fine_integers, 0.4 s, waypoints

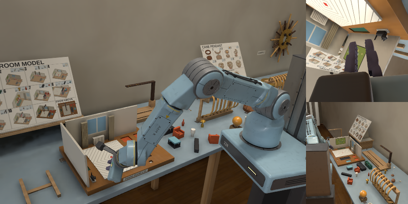R 677 -68 73, 35 -66 -66, 35 75 -57, 14. Base. Camera 794 752 702, -29 -87 -40, -96 29 7
67719,-6808,7251,2874,24854,-9341,1403,0,0,0

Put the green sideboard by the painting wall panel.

65249,-8204,7427,-6512,25692,-10698,1403,-18,-9,0
